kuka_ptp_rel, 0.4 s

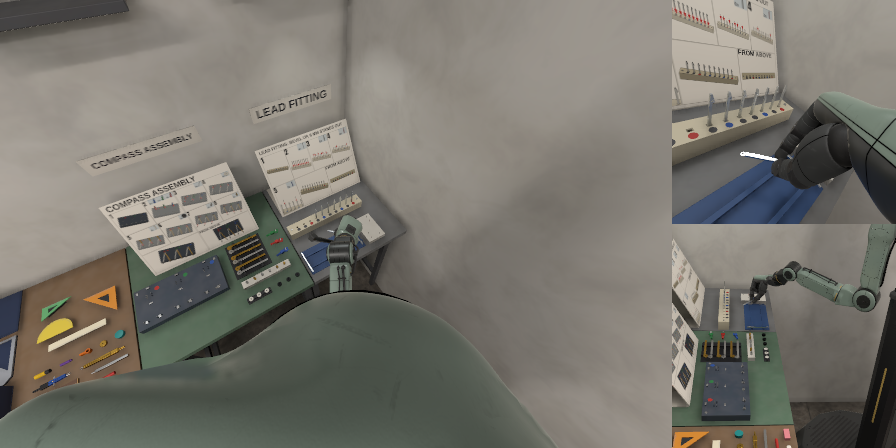R joints -14 -5 108 -11 -52 36, 590 123 876, 26 24 -94, 95 -26 20, 0, tips 19 47 148, 22 66 151, 8 53 79, -13 51 69. Torso joints 721. Base. Head 14 56. Camera 99 18 1689, 54 14 -83, 25 -97 0

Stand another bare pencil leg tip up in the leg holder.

PTP_REL {A1 3.31, A2 -0.78, A3 1.35, A4 20.09, A5 4.38, A6 -33.49}
GRIP(0.3)
SET_thumb({thumb_x 0.8, thumb_y 2.3, thumb_z -0.9})
SET_index({index_x 0.0, index_y -1.2, index_z -0.9})
SET_middle({middle_x 0.3, middle_y 0.1, middle_z -1.0})
